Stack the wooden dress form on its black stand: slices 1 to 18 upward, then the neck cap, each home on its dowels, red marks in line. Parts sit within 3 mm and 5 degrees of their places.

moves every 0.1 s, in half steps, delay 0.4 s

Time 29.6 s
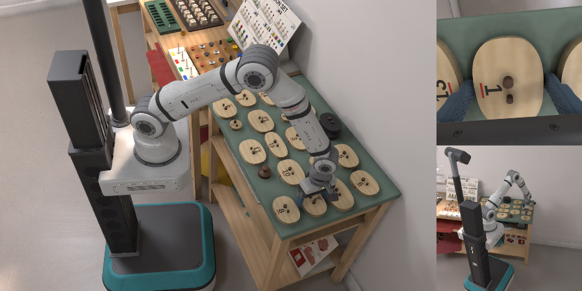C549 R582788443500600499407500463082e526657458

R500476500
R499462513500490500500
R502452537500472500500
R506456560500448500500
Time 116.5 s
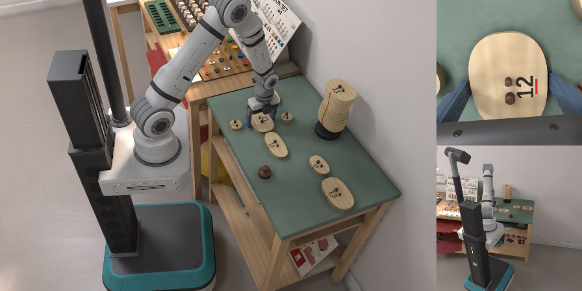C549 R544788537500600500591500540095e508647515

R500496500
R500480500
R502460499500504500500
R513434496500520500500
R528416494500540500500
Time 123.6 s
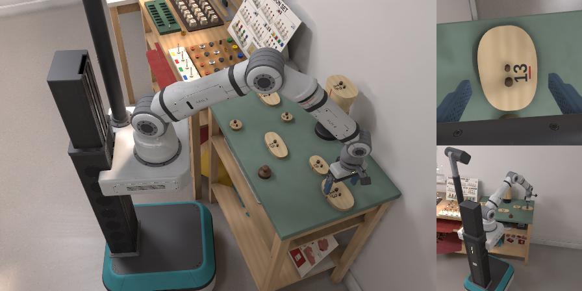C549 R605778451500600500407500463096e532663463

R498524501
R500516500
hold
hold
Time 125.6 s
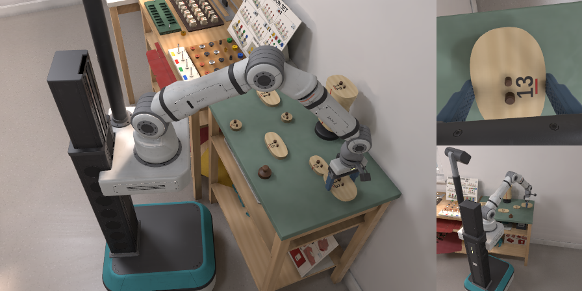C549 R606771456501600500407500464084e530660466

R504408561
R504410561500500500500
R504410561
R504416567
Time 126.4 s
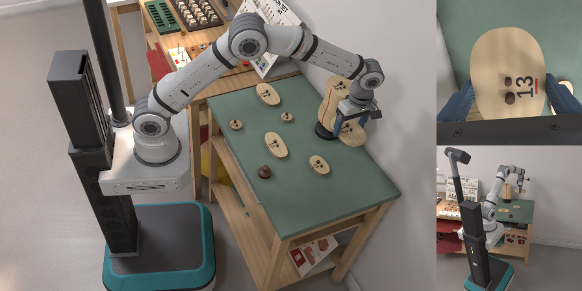C549 R608732483500600500407500464084e519646480

R509488607
R509498607
R508504604
R504510582
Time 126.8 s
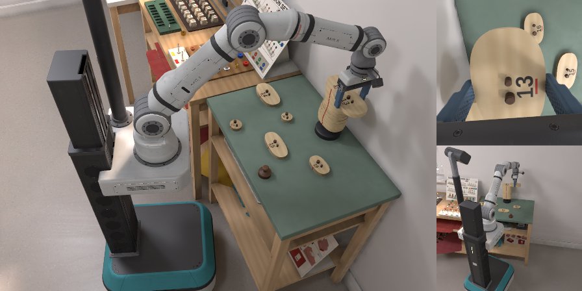C549 R609722503500600500407500464084e519647489

R503516549
R501514520
hold
hold
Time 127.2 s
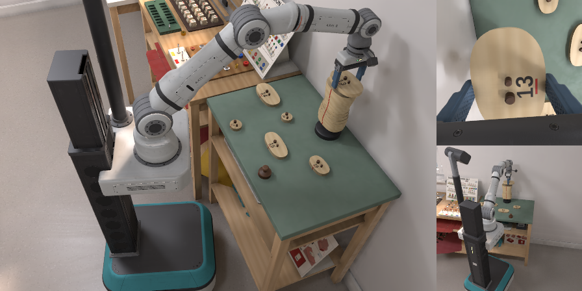C549 R611722525500600499407500464084e522653499

hold
hold
R500506500
R500514500
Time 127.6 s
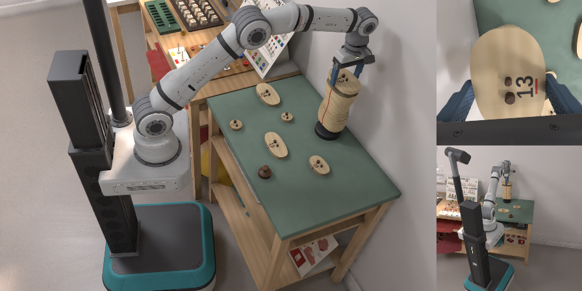C549 R611724528500600500407500464084e523654500

R500518500
R500516500
R500512500
R500510500
R500506500
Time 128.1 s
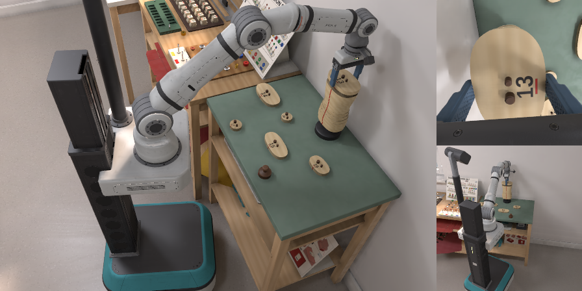C549 R611727527500600500407500464084e523655500

hold
hold
R498502501500498500510
R498502501500498500508
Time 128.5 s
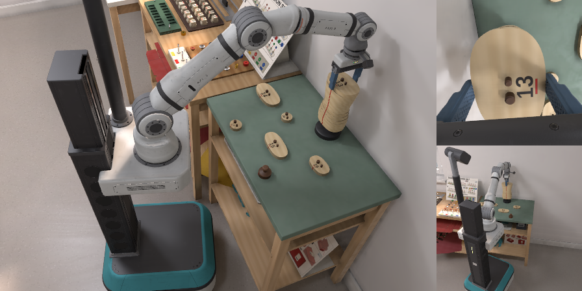C549 R611729528500600500407500464084e524655500

hold
hold
R500488500
R500468500
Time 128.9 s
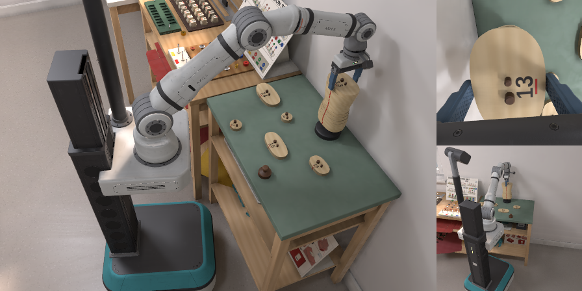C549 R611730528500600500407500463094e524655500

R481458516
R451460541
R428476562
R420498570
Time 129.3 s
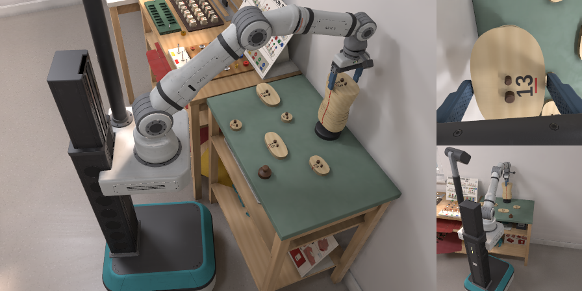C549 R611727528500600500407500463092e523655500

R422524569
R427544566
R432560560
R438572554
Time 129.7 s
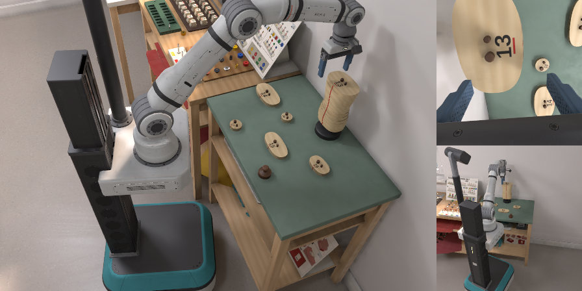C549 R598722539501600500407500463092e513646504

R442578551
R443582549
R443582549
R443582549500498500500
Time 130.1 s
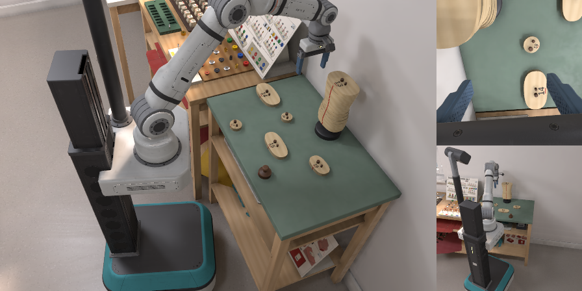C549 R583734552500600500407500463092e507643510

R445582548
R445582548
R447582548
R448580545
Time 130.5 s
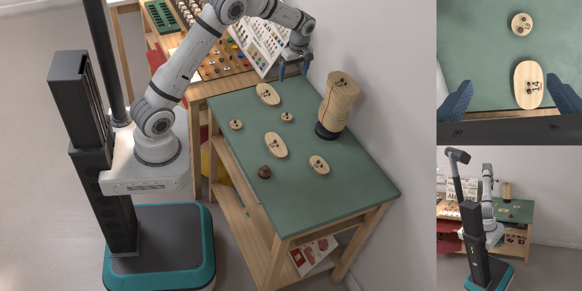C549 R570752563500600499407500462092e505645517

R460570534
R478550519
R491528507
hold
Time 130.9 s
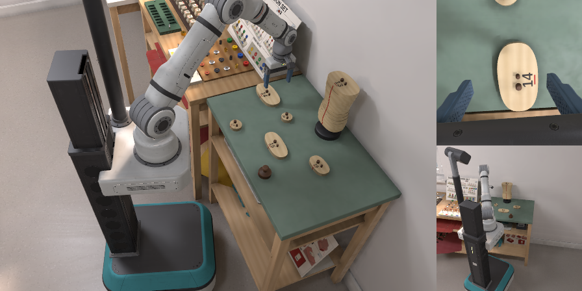C549 R559770573500600499408500462092e505651527

R498500501
hold
hold
R500520500501498502493
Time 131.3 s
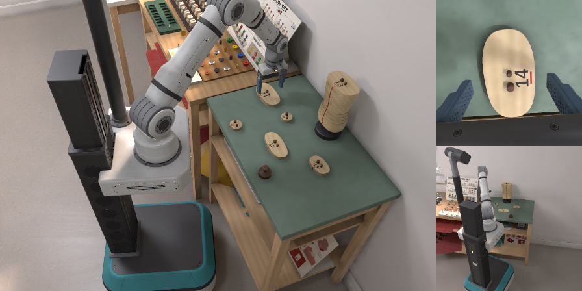C549 R556778576500600499408500462092e506655530

R500540500
R502544499500500500500
R500536500
R498524501
R500516500
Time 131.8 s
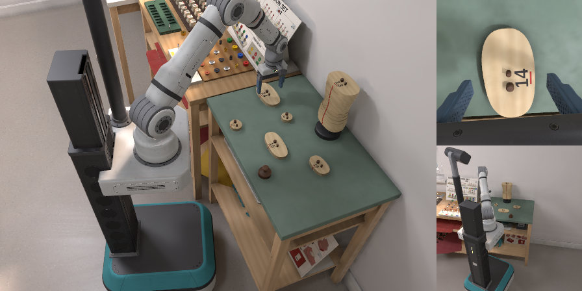C549 R555780576500600500408499461092e508657531

R500506500
hold
hold
R500500500500500500479
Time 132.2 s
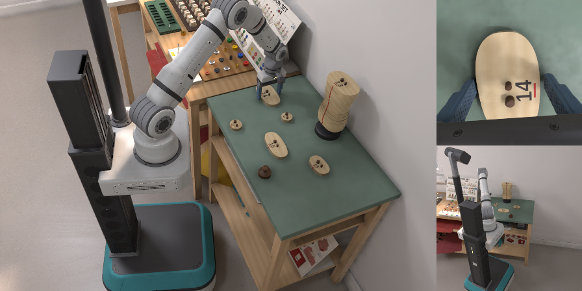C549 R555787576500600500408500461085e510661533

hold
hold
hold
hold
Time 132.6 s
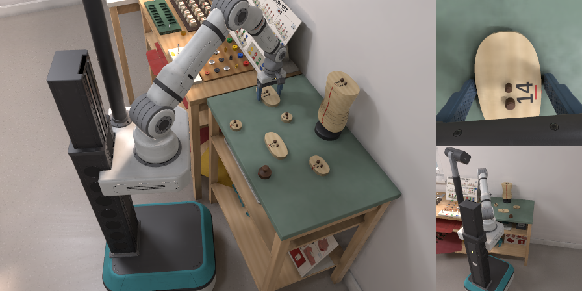C549 R556788576500600500408500461085e510661533

hold
R499488498
R499470498
R507442494
R520414482
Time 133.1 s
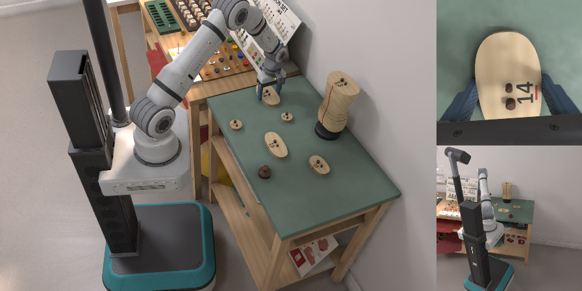C549 R556788576500600500408500461075e510661533

R531400471
R538400465
R542404464
R543404461
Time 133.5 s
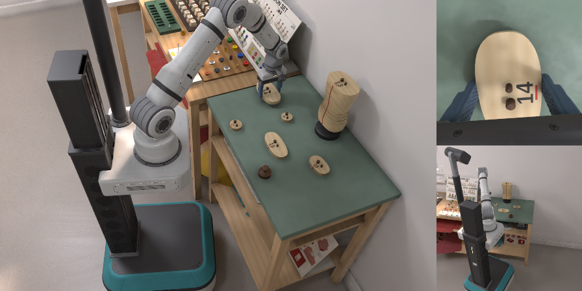C549 R557779575500600500408500461075e507654529

R543404459500502500500
R543406461
R543406461
R545406461
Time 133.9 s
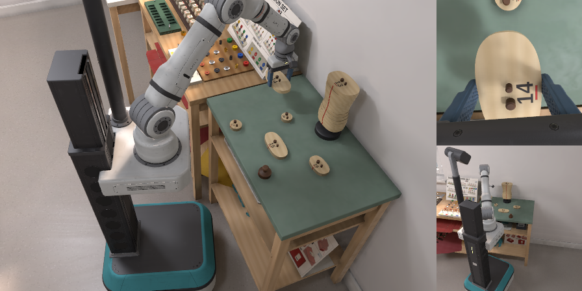C549 R565758567500600500408500461075e504646519

R548410456
R553418450
R561432444
R572450437
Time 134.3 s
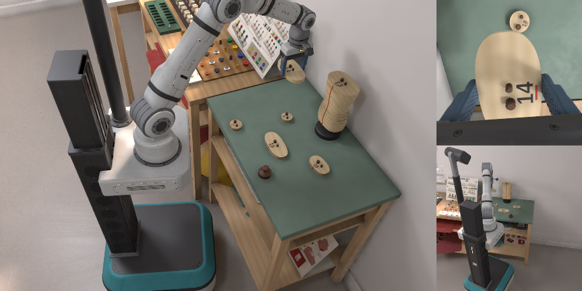C549 R575737559500600500407500462075e503641511

R578470431
R582484428
R579496426500502500500
R578504429
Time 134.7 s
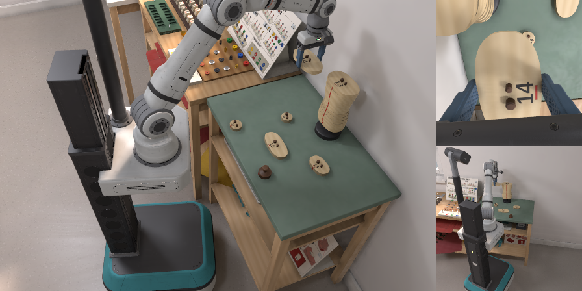C549 R587720548500600500407500462075e508642506

R563510443
R537516467
R515514486
hold
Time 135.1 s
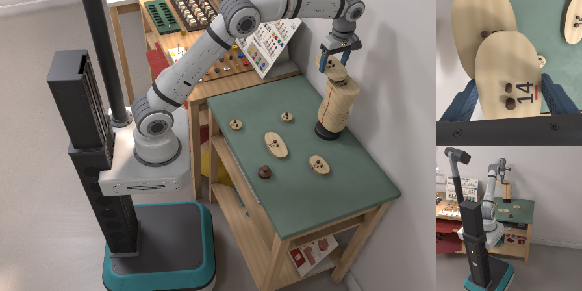C549 R605718532499600501407499463075e519651500

hold
hold
hold
R501506502
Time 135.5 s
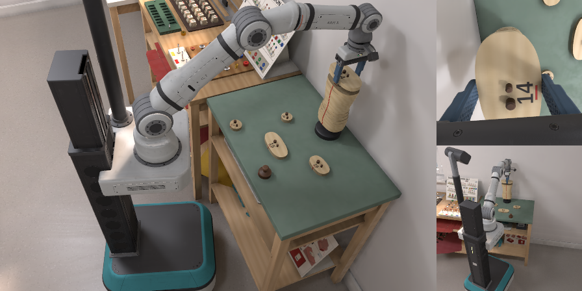C549 R612721525499600500407500463075e523654499

R501514502
R500518500
R498516501
R498514501
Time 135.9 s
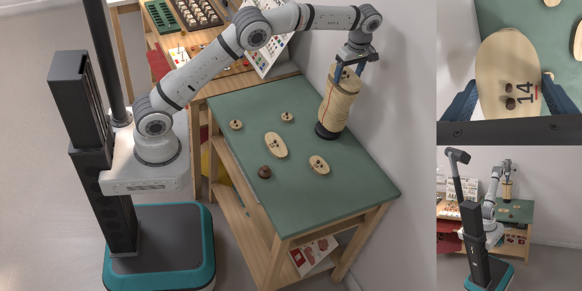C549 R612721525500600500407500463075e523655499

R500510500499500498500
R500506500
hold
hold
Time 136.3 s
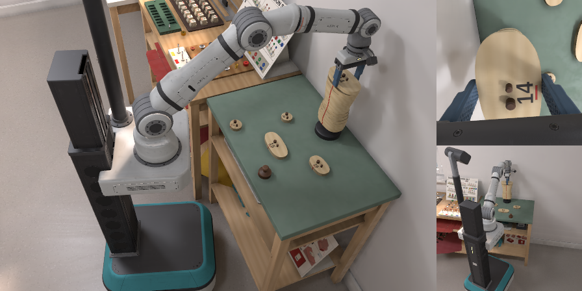C549 R612725526500600500407500463075e524655499

R500502500500500500510
R500502500500500500508
hold
hold
R498496499
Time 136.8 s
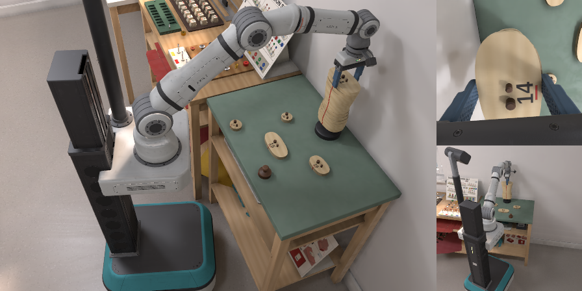C549 R612725526500600500407500463075e524655499

R498478499
R495458497
R473442491
R445442480
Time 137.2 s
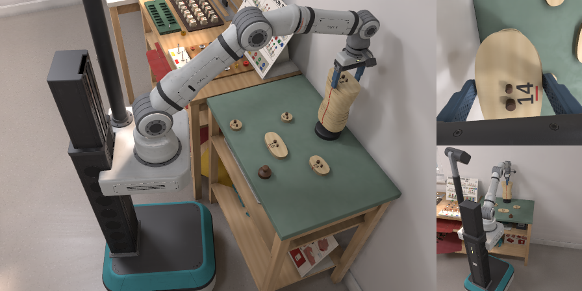C549 R612726526500600500407500463083e524655499

R417468471
R405506466
R408542467501502502500
R417562471
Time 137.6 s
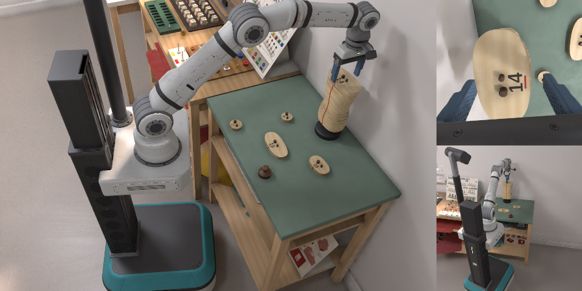C549 R606715523500600500407500463083e517647497

R425576475
R429582476498502501500
R433584475
R433584477
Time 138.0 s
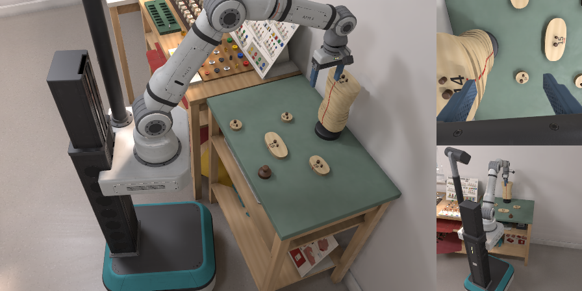C549 R587722516500600500407500464083e502634492

R433586477
R436588478500502500500
R443592481
R452596482
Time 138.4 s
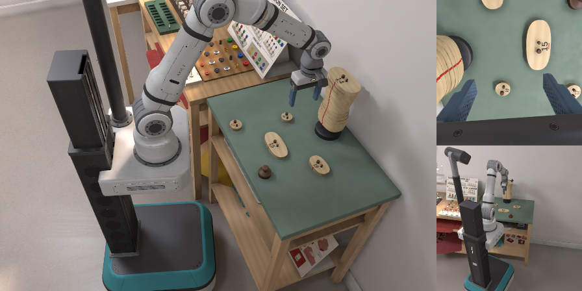C549 R571740511500600500406500465083e496631490

R470600488
R484596494500502500500
R495574497
R498544501
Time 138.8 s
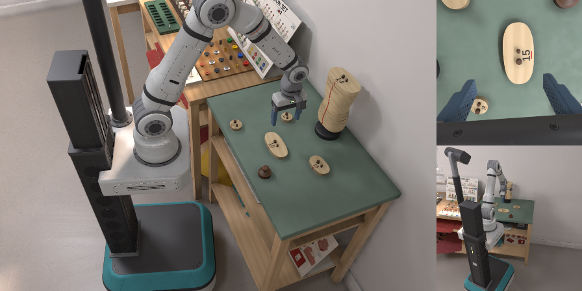C549 R559761507500600500406500466083e499633491

R498520501
hold
hold
hold
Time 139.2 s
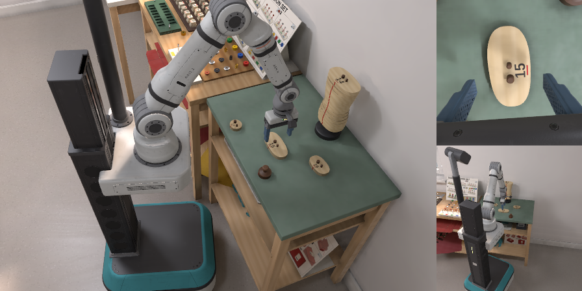C549 R557777506500600500406500466083e509639493

R500520500500500500490
R500540500
R500544500
R500534500
R498522499
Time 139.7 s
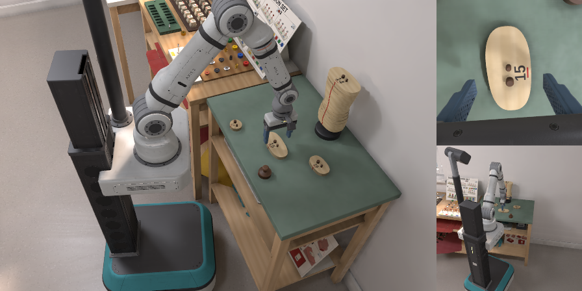C549 R557778506500600500406500466083e510641494

R500514500
R500508500
hold
hold
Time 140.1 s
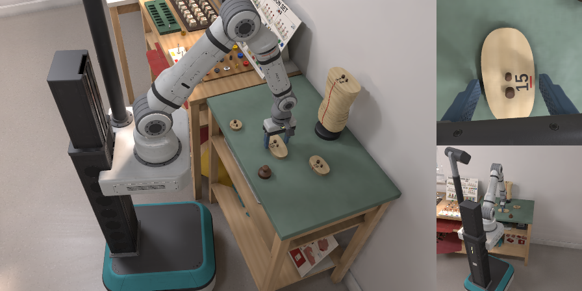C549 R557786506500600500406500466073e516645495

hold
R500500500500500500479
hold
hold
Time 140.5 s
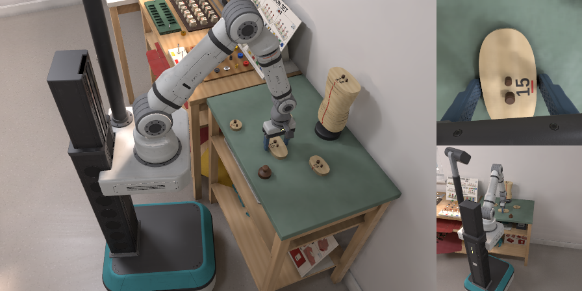C549 R557788506500600500406500466073e516646495

hold
hold
hold
R500488500
R500468500
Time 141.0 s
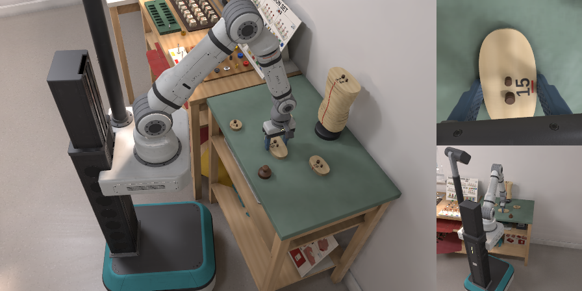C549 R557788506500600500406500466063e516646495

R507442502
R521416509
R537402515
R547400518
R549404520
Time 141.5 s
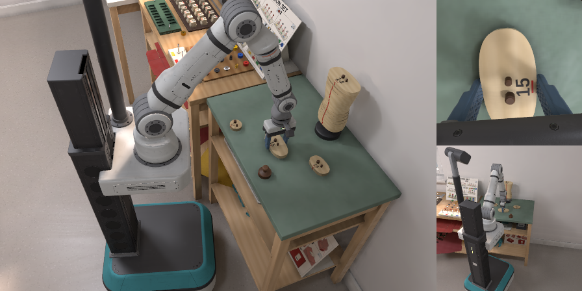C549 R557783506500600500406500466063e512642494

R551406521500498500500
R551404521
R551404521
R551406521500498500500
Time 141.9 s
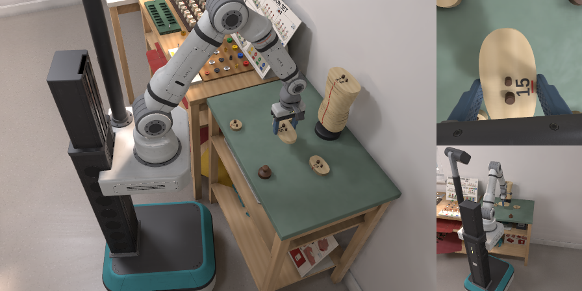C549 R565763509500600500406500466063e503636492

R551406519
R553408520
R558410521
R565418526500498500500
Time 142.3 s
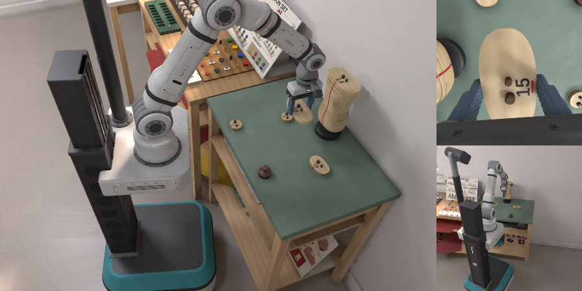C549 R576742514500600500406500465063e501634492

R574432529
R586456534
R593484536
R577506531502498499500
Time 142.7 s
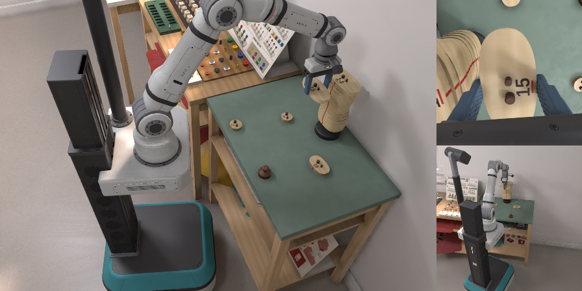C549 R589722519500600500407500465063e505637494

R547520518
R519516507
R505508503
hold
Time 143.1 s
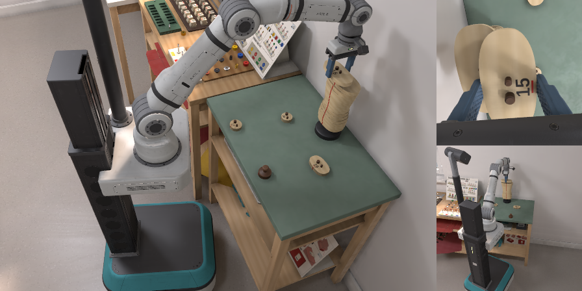C549 R607714526499600500407499464063e520651499

hold
hold
R500508500
R500514500
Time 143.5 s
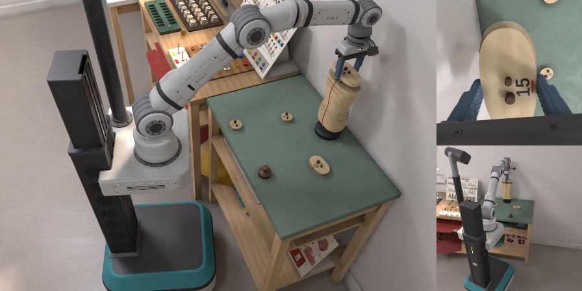C549 R611717528500600500407500463063e523654500

R500518500
R500516500
R498514501
R498512501
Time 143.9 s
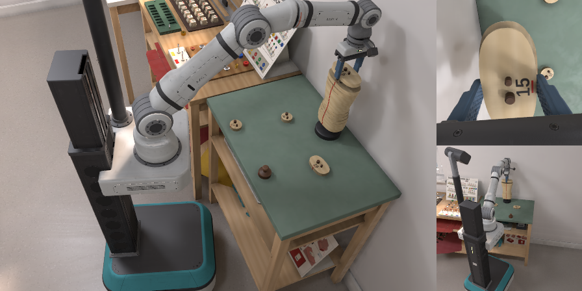C549 R611719528500600500407500463063e523654500

hold
R500502500
hold
hold
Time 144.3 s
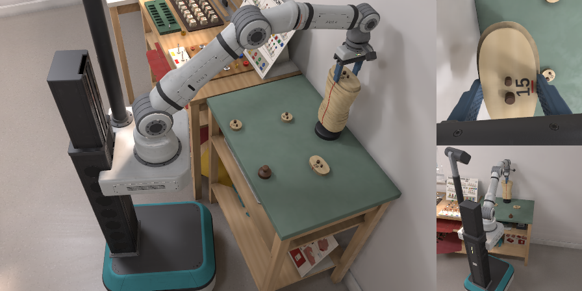C549 R611722528500600500407500463063e523654500

R500502500500500500510
R500502500500500500508
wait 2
R500488500
R499470498
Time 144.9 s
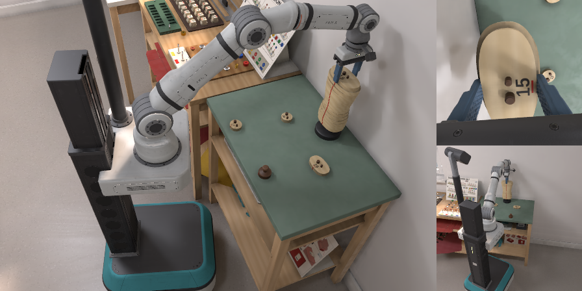C549 R611722528500600500407500463069e523654500

R490460480
R478460444
R468470415
R465488402500498500500
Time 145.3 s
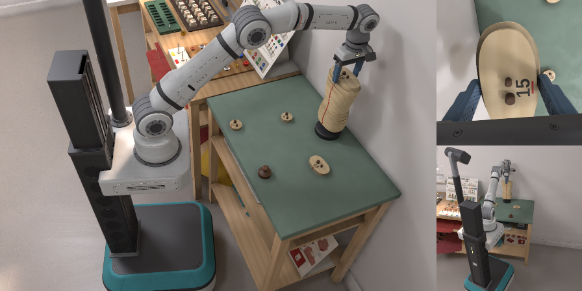C549 R611720528500600500407500463071e523654500

R466512406
R470536413
R473560425500498500500
R480580441
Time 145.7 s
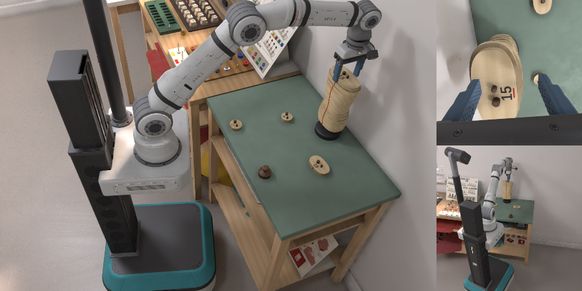C549 R606713514500600500407500463071e515644492

R484592459498498501500
R489598468498498501500
R490602472500498500500
R491602474500498500500
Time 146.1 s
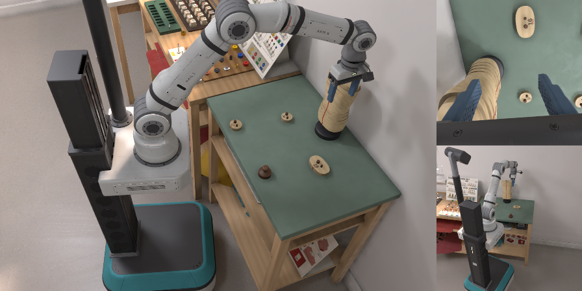C549 R600723497500600501408501461071e511640485

R491600474
R491600474500498500500
R491600474500498500500
R491598475500498500500
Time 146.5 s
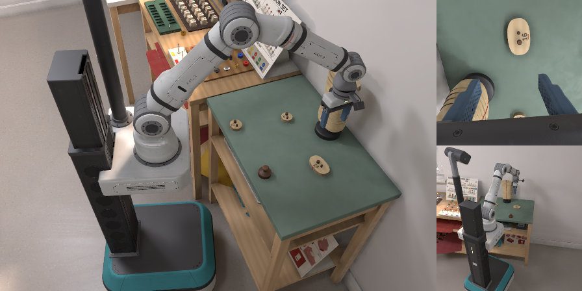C549 R597745489500600500408500460071e516644482

R493580483
R495554491499498498500
R499528496
hold
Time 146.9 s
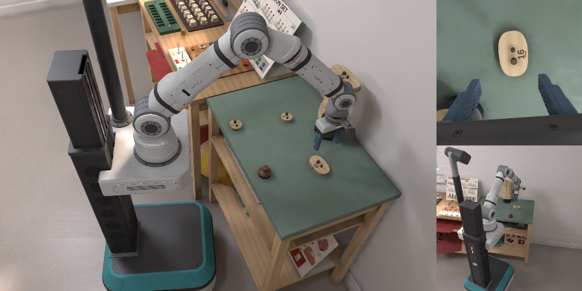C549 R595767484500600500409500459071e524652480

hold
hold
hold
R498522501500500500493
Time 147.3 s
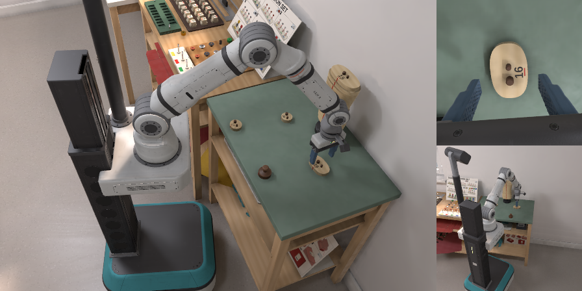C549 R595778482500600500409500458071e527655480

R498542501
R500544500
R500534500
R500524500500500500500
